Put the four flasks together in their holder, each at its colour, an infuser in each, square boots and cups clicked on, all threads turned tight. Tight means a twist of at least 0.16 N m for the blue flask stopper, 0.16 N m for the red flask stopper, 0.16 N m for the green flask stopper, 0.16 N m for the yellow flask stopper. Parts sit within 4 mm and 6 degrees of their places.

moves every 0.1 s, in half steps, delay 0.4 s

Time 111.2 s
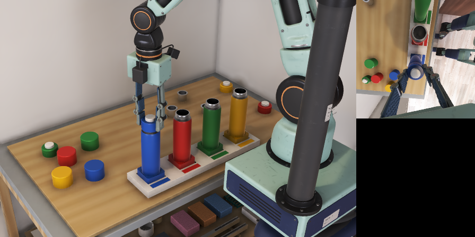C531 R485662516500600499580499440047e546533491

R500502500501562498500
R502500501501522498500
hold
hold
R500500500500482500510
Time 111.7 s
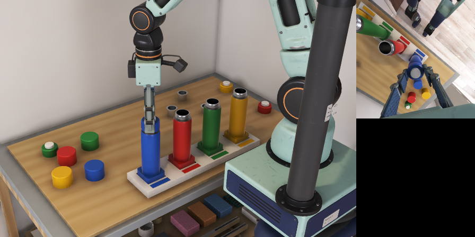C531 R485662516501600500498500400047e544532488

R500500500500460500500
R499500502503430499500
R500500500503404499500
R500500500500392500500
R499500502500392500500
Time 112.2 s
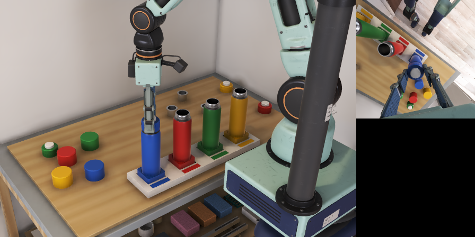C531 R485662516501600499503499400050e544532488

R499500502500392500500
R500500500498392499500
R500500500498390499500e510504522
R500500500500390500500
R500500500500392500500
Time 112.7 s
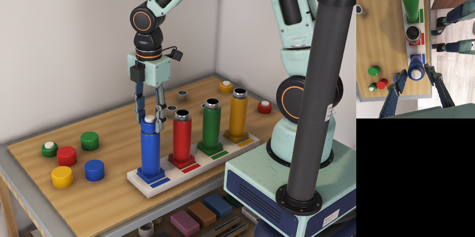C531 R485662516500600500581500442057e545533491

R501500498500392500500
R500502500500390500500
R500500500500392500500e510506527
R500500500498392499500
R499500502498394499500
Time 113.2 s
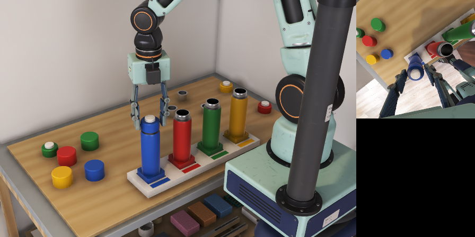C531 R484662516500600500591500541057e548533495

R500500500500392500500
R501500498500392500500
R501500498500392500500
R499500502500394500500e515512537
R500502500500392500500
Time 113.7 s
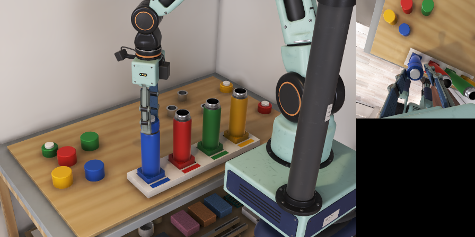C531 R484662516500600499512501599057e550535502

R501500503498390499500
R500500500498390499500
R500500500500392500500
R501500498500392500500
R501500498500400500500
